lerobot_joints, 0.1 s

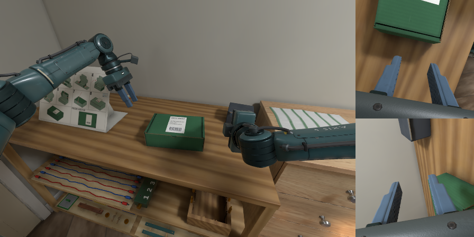R joints 109 26 -117 118 23 -72 20, 556 -53 153, 93 11 -35, -35 -3 -94, 40. L joints 98 46 -81 57 106 -99 111, 573 332 178, 4 -35 -94, -99 -11 0, 40. Torso joints 261. Base. Head 15 33. Camera 116 23 430, 81 21 -54, 25 -97 0
{"right_j1.pos": 109.2, "right_j2.pos": 26.3, "right_j3.pos": -116.6, "right_j4.pos": 117.9, "right_j5.pos": 22.8, "right_j6.pos": -72.5, "right_j7.pos": 19.6, "right_grip.pos": 37, "left_j1.pos": 98.3, "left_j2.pos": 45.9, "left_j3.pos": -80.7, "left_j4.pos": 56.6, "left_j5.pos": 106.2, "left_j6.pos": -98.9, "left_j7.pos": 111.3, "left_grip.pos": 36, "t1.pos": 261.0, "forward.pos": 0.0, "left.pos": 0.0, "turn_left.pos": 0.0, "pan.pos": 14.8, "tilt.pos": 32.6}

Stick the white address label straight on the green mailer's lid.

{"done": true}
